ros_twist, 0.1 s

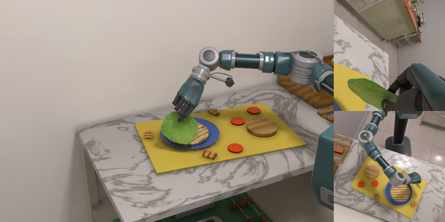R 639 22 156, 37 34 -87, -59 80 6, 0, tips 15 40 123, 16 55 124, 7 45 67, -10 41 60, -21 41 54. Base. Camera -252 973 920, 62 -61 -49, -71 -70 -1

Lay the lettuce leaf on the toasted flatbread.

twist: {linear: {x: 0.100, y: -0.222, z: -0.005}, angular: {x: 0.00, y: 0.01, z: -0.64}}
gripper: {position: 0.000}
thumb: {thumb_x: 0.000, thumb_y: 0.000, thumb_z: 0.000}
index: {index_x: 0.000, index_y: 0.000, index_z: 0.000}
middle: {middle_x: 0.000, middle_y: 0.000, middle_z: 0.000}
ring: {ring_x: 0.000, ring_y: 0.000, ring_z: 0.000}
little: {little_x: 0.000, little_y: 0.000, little_z: 0.000}
cmd_vel: {linear: {x: 0.000, y: 0.000}, angular: {z: 0.00}}
